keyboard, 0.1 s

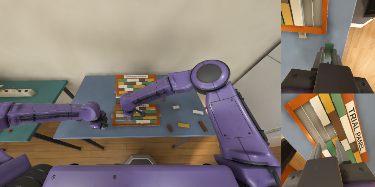R -64 600 282, -1 99 12, 27 -11 96, 40. L -240 605 217, -1 100 3, -9 3 -100, 22. Base. Head 0 52. Camera 665, 0 79 62, 100 0 0

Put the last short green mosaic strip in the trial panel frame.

R> d20 s5 e4 j1 L> d12 w7 q1 x9
